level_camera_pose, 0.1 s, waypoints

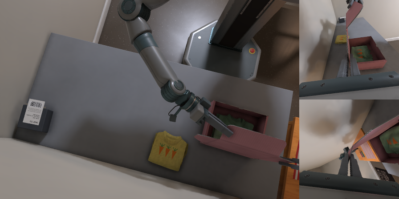R 288 932 52, 80 24 -56, 14 82 55, 7. L 534 1043 -58, -83 51 22, 25 0 97, 8. Base. Camera 1245, 0 98 18, 100 0 0
R572733263580524444514582555007 L634761235417551522525500597008 B500500500

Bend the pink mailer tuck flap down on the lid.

R572738265578511438506597524008 L634761235417551522525500597009
